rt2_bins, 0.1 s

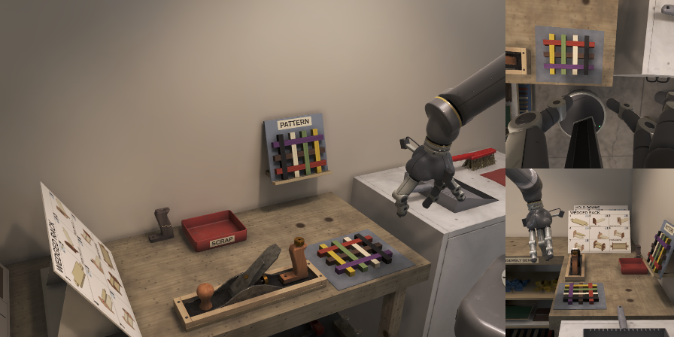R 397 -176 221, 19 -13 -97, -36 -93 5, 60, tips 0 -42 176, 30 125 157, 0 41 178, -30 124 157. Base. Camera -20 894 793, 62 -67 -41, -73 -68 1

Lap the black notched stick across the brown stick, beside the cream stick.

1 128 128 128 128 128 128 154 128 128 128 128 128 128 128 128 128 128 128 128 128 128 128
